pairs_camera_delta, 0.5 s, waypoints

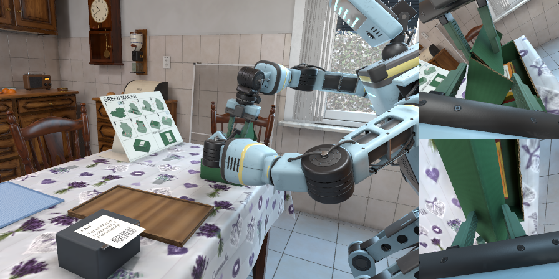R 96 -15 1054, -21 92 32, 88 32 -35, 43. L 75 22 1010, 29 -8 95, 62 78 -12, 75. Base. Camera 394, 3 -97 -24

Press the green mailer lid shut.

R: position x=+0 y=+2 z=+1 rotation rx=+0.4 ry=+0.3 rz=-0.1 grip=-2 | L: position x=-10 y=+3 z=-33 rotation rx=-0.2 ry=+0.0 rz=+0.3 grip=+7 | base forward=+0 left=+0 turn_left=+0.0
